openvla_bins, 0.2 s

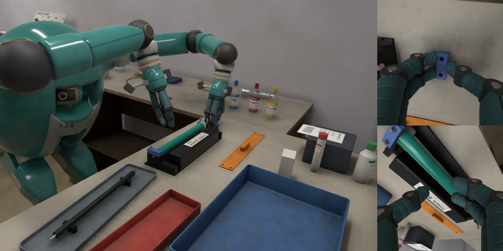R -55 -13 759, 30 92 24, -32 -14 94, 28, tips 0 -23 145, 12 22 146, -12 22 147. L 87 -12 969, -16 95 25, 51 -14 85, 7, tips 0 15 143, 12 -10 147, -12 -10 147. Camera 379, 5 -92 -39

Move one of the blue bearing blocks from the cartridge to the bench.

122 136 110 157 170 158 57 128 128 128 128 128 128 128 128 128 128 128 128 128 128 128 0 128 128 128 128 128 128 128 128 128
